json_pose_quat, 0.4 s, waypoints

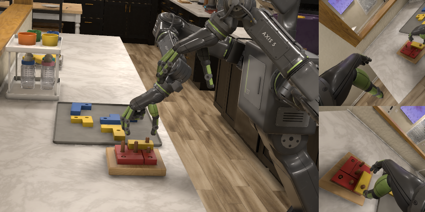R 455 17 1018, 0 1 -100, 100 -1 0, 65, tips 15 6 125, 24 86 125, 6 86 125, -10 40 65, -21 39 59. L 403 348 1264, 0 -1 -100, -96 29 0, 96, tips 15 12 123, 21 -106 124, 4 -106 125, -13 -107 122, -28 -104 102. Base. Camera 687 1575 1555, -17 -95 -28, -98 15 9
{"right": {"position": [0.455, 0.017, 1.018], "rotation": [0.002, -0.711, -0.703, -0.004], "gripper": 0.065, "thumb": [0.015, 0.006, 0.125], "index": [0.024, 0.086, 0.125], "middle": [0.006, 0.086, 0.125], "ring": [-0.010, 0.040, 0.065], "little": [-0.021, 0.039, 0.059]}, "left": {"position": [0.403, 0.348, 1.264], "rotation": [0.002, 0.594, -0.804, 0.003], "gripper": 0.096, "thumb": [0.015, 0.012, 0.123], "index": [0.021, -0.106, 0.124], "middle": [0.004, -0.106, 0.125], "ring": [-0.013, -0.107, 0.122], "little": [-0.028, -0.104, 0.102]}, "base": [0.000, 0.000, 0.000]}

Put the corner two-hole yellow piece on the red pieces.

{"right": {"position": [0.510, -0.099, 1.033], "rotation": [0.002, -0.703, -0.711, -0.003], "gripper": 0.051, "thumb": [0.015, 0.014, 0.125], "index": [0.024, 0.077, 0.125], "middle": [0.006, 0.078, 0.125], "ring": [-0.010, 0.040, 0.066], "little": [-0.021, 0.039, 0.060]}, "left": {"position": [0.403, 0.347, 1.265], "rotation": [0.001, 0.594, -0.804, 0.002]}}
